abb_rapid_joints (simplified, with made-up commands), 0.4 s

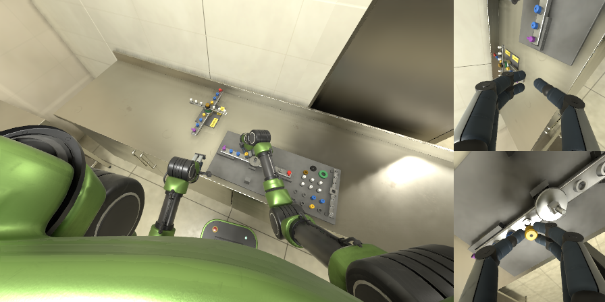R joints -24 14 80 17 -62 150, 549 17 100, -5 -6 -100, -64 -77 7, 12, tips 0 -15 145, 12 14 146, -12 15 146. L joints 0 -30 136 0 -96 0, 394 221 212, 77 0 -64, -64 0 -77, 13, tips 0 16 145, 12 -14 146, -12 -14 146. Torso joints 824. Base. Camera 96 17 941, 46 12 -88, 24 -97 0
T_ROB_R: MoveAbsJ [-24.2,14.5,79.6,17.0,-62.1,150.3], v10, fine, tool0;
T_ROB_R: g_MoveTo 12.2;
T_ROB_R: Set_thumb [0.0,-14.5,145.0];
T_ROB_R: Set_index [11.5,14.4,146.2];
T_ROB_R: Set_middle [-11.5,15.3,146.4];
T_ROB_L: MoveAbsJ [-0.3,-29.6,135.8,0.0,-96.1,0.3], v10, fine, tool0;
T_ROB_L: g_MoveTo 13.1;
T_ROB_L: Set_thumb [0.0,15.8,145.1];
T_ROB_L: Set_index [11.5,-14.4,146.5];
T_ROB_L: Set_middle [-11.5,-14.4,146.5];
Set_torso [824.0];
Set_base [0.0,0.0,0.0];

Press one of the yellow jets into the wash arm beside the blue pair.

T_ROB_R: MoveAbsJ [-24.4,14.8,78.5,17.3,-61.0,149.9], v20, fine, tool0;
T_ROB_R: g_MoveTo 0.0;
T_ROB_R: Set_thumb [0.0,-10.8,143.2];
T_ROB_R: Set_index [11.5,10.4,145.2];
T_ROB_R: Set_middle [-11.5,12.2,145.4];
T_ROB_L: g_MoveTo 13.4;
T_ROB_L: Set_thumb [0.0,16.1,145.1];
T_ROB_L: Set_index [11.5,-14.8,146.6];
T_ROB_L: Set_middle [-11.5,-14.8,146.6];
Set_base [0.1,0.1,0.0];
